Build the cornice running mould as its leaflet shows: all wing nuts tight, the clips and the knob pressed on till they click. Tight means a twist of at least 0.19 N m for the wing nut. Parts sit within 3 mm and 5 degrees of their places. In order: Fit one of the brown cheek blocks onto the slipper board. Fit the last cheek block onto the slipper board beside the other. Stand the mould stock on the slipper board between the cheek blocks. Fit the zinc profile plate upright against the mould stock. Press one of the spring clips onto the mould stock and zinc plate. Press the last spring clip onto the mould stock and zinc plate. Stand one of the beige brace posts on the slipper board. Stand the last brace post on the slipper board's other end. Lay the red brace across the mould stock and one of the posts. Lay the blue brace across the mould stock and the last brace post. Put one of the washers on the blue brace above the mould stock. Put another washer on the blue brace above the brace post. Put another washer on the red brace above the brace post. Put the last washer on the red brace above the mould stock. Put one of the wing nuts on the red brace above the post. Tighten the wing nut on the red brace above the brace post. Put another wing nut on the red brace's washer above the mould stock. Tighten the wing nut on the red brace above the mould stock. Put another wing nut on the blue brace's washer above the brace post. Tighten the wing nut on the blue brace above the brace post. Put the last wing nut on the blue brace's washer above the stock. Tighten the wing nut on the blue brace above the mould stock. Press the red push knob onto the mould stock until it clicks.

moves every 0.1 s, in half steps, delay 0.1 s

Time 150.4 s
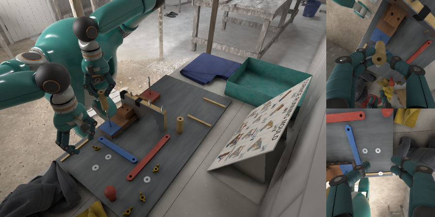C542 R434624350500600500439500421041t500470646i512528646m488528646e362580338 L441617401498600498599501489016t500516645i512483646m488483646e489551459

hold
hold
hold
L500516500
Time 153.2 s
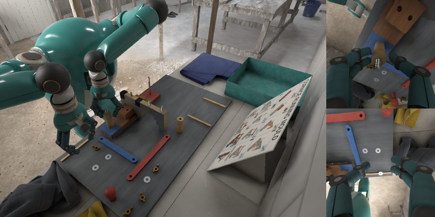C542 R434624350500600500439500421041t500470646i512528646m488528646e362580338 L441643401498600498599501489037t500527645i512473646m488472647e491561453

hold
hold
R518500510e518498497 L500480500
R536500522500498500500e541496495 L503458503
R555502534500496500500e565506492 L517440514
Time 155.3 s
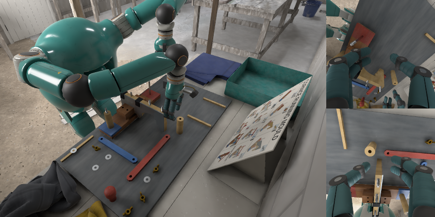C542 R511635396499600500454500411041t500470646i512528646m488528646e442588369 L504623456499600499599501490037t500528645i512473646m488473647e516563530

R527528515498498499500 L577494567
R509520505 L575496563
R502506501 L567496557
L554498545
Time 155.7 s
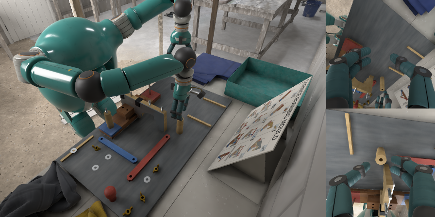C542 R514639398500600500454500411041t500470646i512528646m488528646e445590373 L520622470499600500599501490037t500528645i512473646m488473647e513568545

L540502533500502497500
L521504518
hold
hold
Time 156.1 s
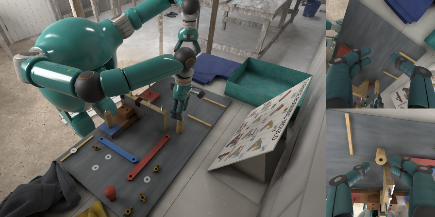C542 R514639398500600500454500411041t500470646i512528646m488528646e445590373 L526622475500600500599500489037t500528645i512473646m488473647e511570548

hold
R499514502t500501500
R497528503
R499532502
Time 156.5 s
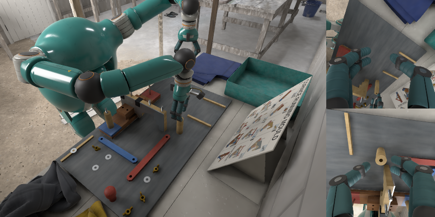C542 R514642399500600500454500411040t500471646i512528646m488528646e445591372 L526622475500600500599500489037t500528645i512473646m488473647e511570548

R500530500
R499530502
R499528502
R500516500
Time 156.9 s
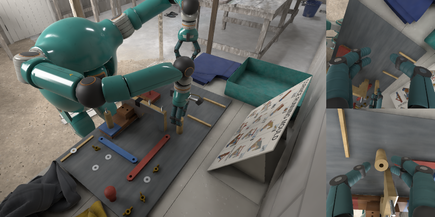C542 R514649399500600500454500411040t500471646i512528646m488528646e445595372 L526622475500600500599500489037t500528645i512473646m488473647e511570548

hold
hold
Rt500505500i500496500m500496500
Rt500512500i500488500m500489500
Rm500489500
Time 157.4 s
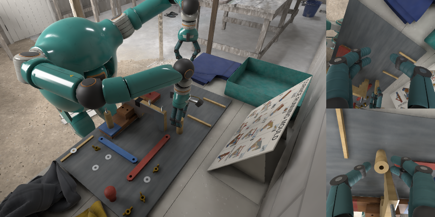C542 R514649399500600500454500411032t500475646i512525646m488525646e445595372 L526622475500600500599500489037t500528645i512473646m488473647e511570548

Rt500504499i500498500m500498500
Rt500514495i500490497m500490497
Rt500522490i500484494m500484494
Rt500526487i500479492m500479492
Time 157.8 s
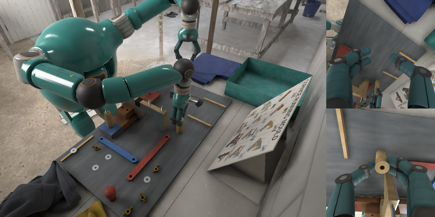C542 R514649399500600500454500411017t500484644i512519646m488518646e445595372 L526622475500600500599500489037t500528645i512473646m488473647e511570548

hold
Rt500522489
Rt500521490i500481493m500482493
Rt500520491i500482493
R500496500m500483494
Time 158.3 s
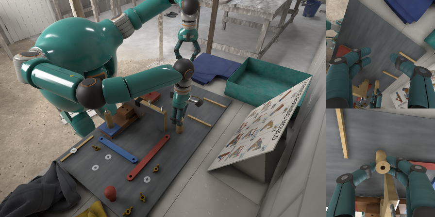C542 R514649399500600500454500411016t500485644i512518646m488518646e445595372 L526622475500600500599500489037t500528645i512473646m488473647e511570548

R500480500t500519491
R499462504500498500500i500483494m500484494
R488446521500490500500
R473436538500482500500t500518492i500484494
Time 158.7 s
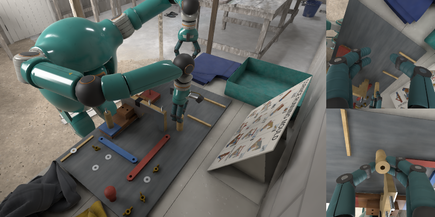C542 R513642401500600500457500410016t500485644i512518646m488517646e444591372 L526622475500600500599500489037t500528645i512473646m488473647e511570548

R463434553500476500500m500485495
R457438563502472501500
R452446569502468501500
R449452572502466501500
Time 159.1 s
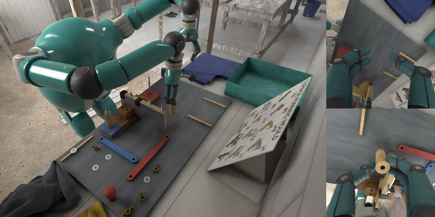C542 R504628414500600500477500403016t500485644i512518646m488517646e443584372 L526622475500600500599500489037t500528645i512473646m488473647e511570548

R448456574500466500500t500517493i500485495m500486495
R447458576500466500500e500456518 Le500500500
R448458577502464501500t500516493i500486495e498448521
R448458577500464503500m500487495e502458528
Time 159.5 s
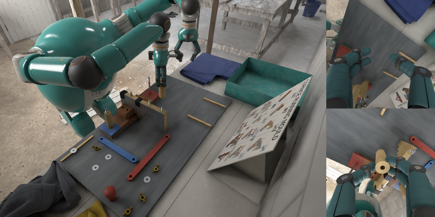C542 R492619430501600500504500400016t500484645i512518646m488517646e443575376 L526622475500600500599500489037t500528645i512473646m488473647e511570548

R448460577500466503500t500515493e507470532
R447460576502466501500i500487495
R449468572502466501500 L500500500
R455478566500470500500t500515494m500488496e502464535
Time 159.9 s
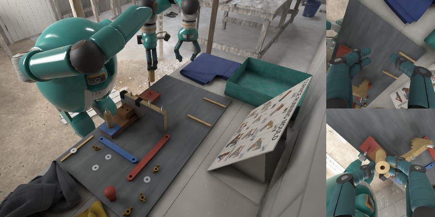C542 R481611447500600500530500405016t500484645i512518646m488517646e445569383 L526622475500600500599500489037t500528645i512473646m488473647e511570548

R467500548500478500500e498468524
R480516527502486501500
R493516512
hold
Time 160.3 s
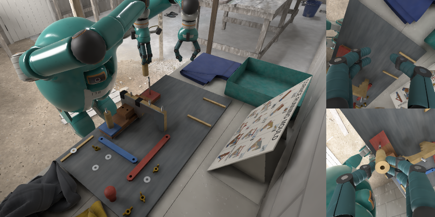C542 R476612454500600500541500409016t500484645i512518646m488517646e446566387 L526622475500600500599500489037t500528645i512473646m488473647e511570548

hold
hold
R510508506497500497500
R521516512493500496500
R517514511493500496500
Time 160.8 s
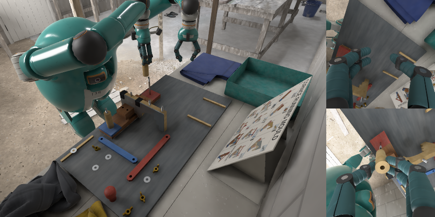C542 R477613455501600499541498409016t500484645i512518646m488517646e447566390 L525622475500600500599500489037t500528645i512473646m488473647e511570548

R506508505
R500506500
R498508499
R500512500
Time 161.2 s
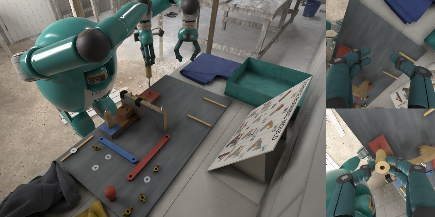C542 R479616456502600496541496409016t500484645i512518646m488517646e447567391 L525622475500600500599500489037t500528645i512473646m488473647e511569548

R500512500
R500508500
hold
hold
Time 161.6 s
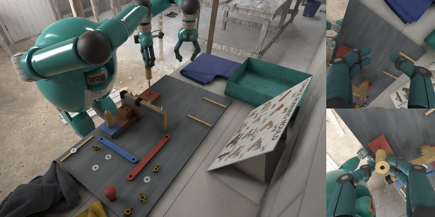C542 R479617456502600496541496409016t500484645i512518646m488517646e448568390 L526622475500600500599500489037t500528645i512473646m488473647e511570548

R500516500
R500534500
R500544500
R499548502
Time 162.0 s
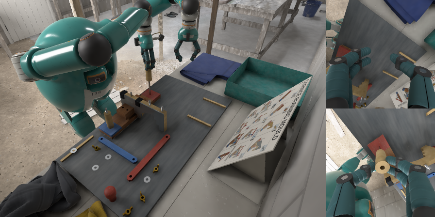C542 R479622456502600496541496409016t500484645i512518646m488517646e449571390 L526622475500600500599500489037t500528645i512473646m488473647e511570548

R500552500
R500552500
R500548500
R500546500t500514494i500488496m500489496
